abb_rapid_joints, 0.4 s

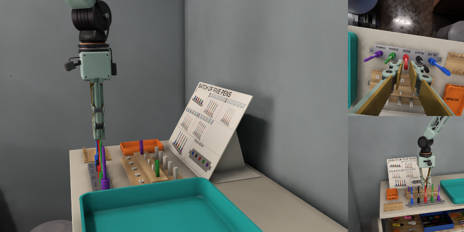R joints 42 38 107 0 35 47, 576 -499 963, 0 0 -100, 100 1 0, 19. Torso joints 152. Camera -449 -431 1223, 94 -28 -21, -29 -96 -1
MoveAbsJ [42.4,38.2,107.3,0.0,34.6,46.8], vmax, fine, tool0;
g_MoveTo 18.9;
Set_torso [152.4];

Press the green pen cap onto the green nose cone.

MoveAbsJ [43.9,36.3,105.5,0.0,38.3,45.4], vmax, fine, tool0;
